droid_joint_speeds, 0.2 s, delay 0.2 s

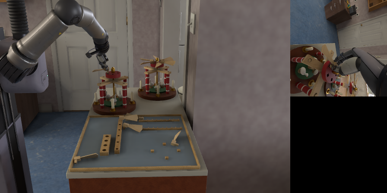R joints 135 4 61 106 -28 -22 -60, 359 208 218, 33 13 -94, -43 90 -2, 7, tips 12 29 105, 20 48 106, 5 49 105, -8 36 47. Torso joints 765. Base. Camera 512 -1209 598, 3 94 -35, 100 -3 -1

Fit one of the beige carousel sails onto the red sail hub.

[-0.03, -0.03, -0.04, 0.02, -0.02, 0.06, -0.01, 1.00, 0.000, 0.000, 0.000, 0.000, 0.000, 0.000, 0.000, 0.000, 0.000, 0.000, 0.000, 0.000, 0.000, 0.000, 0.000, 0.00]
